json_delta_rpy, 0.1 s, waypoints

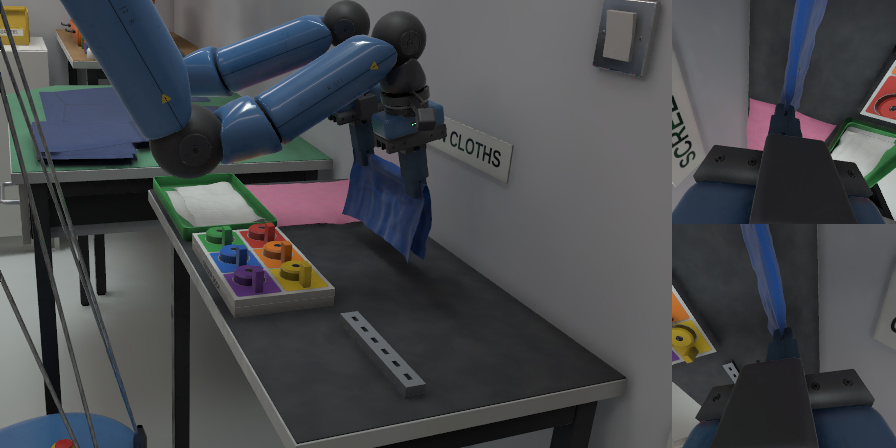R 586 -231 151, 24 0 -97, 97 0 24, 2. L 586 -51 150, 24 0 -97, -97 0 -24, 2. Base. Camera 31 -1161 472, 39 85 -34, 92 -39 7

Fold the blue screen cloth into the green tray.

{"right": {"position": {"x": 0.2, "y": 0.0, "z": -0.2}, "rotation": {"roll": 0.0, "pitch": -0.1, "yaw": 0.0}, "grip": 0.02}, "left": {"position": {"x": 0.1, "y": 0.0, "z": -0.8}, "rotation": {"roll": 0.0, "pitch": -0.1, "yaw": 0.0}, "grip": 0.00}, "base": {"forward": -0.4, "left": -0.2, "turn_left": 0.0}}
